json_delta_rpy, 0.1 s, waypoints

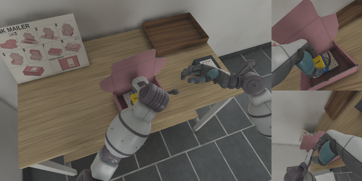R 643 -221 1054, 2 100 8, 89 2 -45, 30, tips 21 33 153, 30 83 154, 6 84 154. L 699 -34 908, 6 0 -100, -99 -10 -6, 50, tips 22 -21 153, 30 -91 155, 6 -91 154. Base. Camera 329 132 1658, 47 -17 -87, -33 -94 1

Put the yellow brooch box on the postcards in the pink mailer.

{"right": {"position": {"x": -0.1, "y": -0.3, "z": 0.2}, "rotation": {"roll": -0.1, "pitch": -0.3, "yaw": 0.3}, "thumb": {"thumb_x": 0.1, "thumb_y": 1.0, "thumb_z": 0.1}, "index": {"index_x": 0.0, "index_y": 0.7, "index_z": 0.0}}, "left": {"position": {"x": 0.6, "y": -0.4, "z": -6.5}, "grip": 0.30, "thumb": {"thumb_x": 0.1, "thumb_y": -9.4, "thumb_z": -1.1}, "index": {"index_x": -0.1, "index_y": 6.0, "index_z": -1.0}, "middle": {"middle_x": 0.1, "middle_y": 3.8, "middle_z": -0.9}}, "base": {"forward": 0.8, "left": -0.4, "turn_left": 0.0}}
